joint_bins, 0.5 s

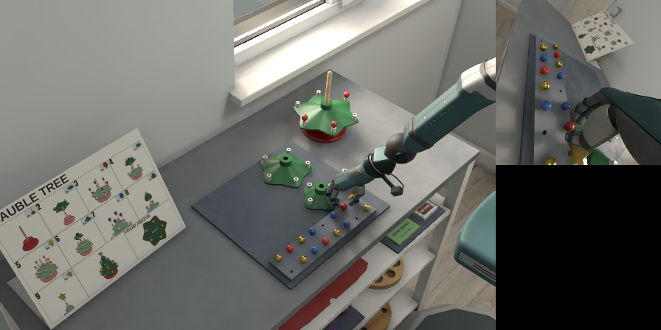R joints -33 12 135 -5 -12, 431 247 47, 8 -9 -99, 74 67 0, 22, tips 15 29 124, 23 65 125, 6 66 125. Torso joints 585. Camera -146 1190 1195, 52 -52 -68, -71 -71 0

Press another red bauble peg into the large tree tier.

128 132 128 124 128 53 128 130 128 128 126 128 128 126 128 128
